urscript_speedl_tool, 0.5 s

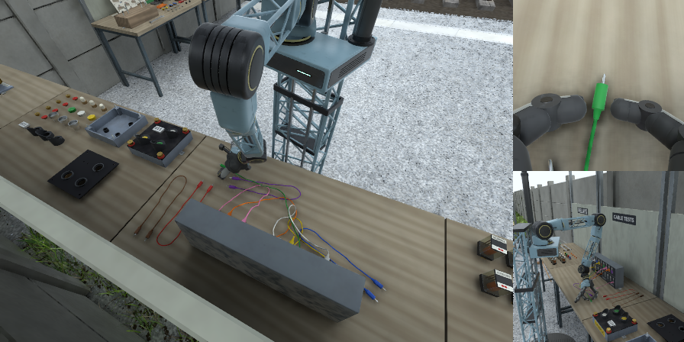R -178 841 703, -57 74 36, 44 -10 89, 23, tips 0 -24 158, 30 125 157, 0 22 160, -30 125 156. Camera 855, -2 78 62, 100 3 0

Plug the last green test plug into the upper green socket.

speedl(in_tool([-0.009, 0.000, 0.008, 0.00, 0.00, 0.00]), a=5)
rq_move(241)
set_thumb([0.000, 0.015, 0.000])
set_index([0.000, 0.000, 0.000])
set_middle([0.000, -0.017, 0.000])
set_ring([0.000, 0.000, 0.000])
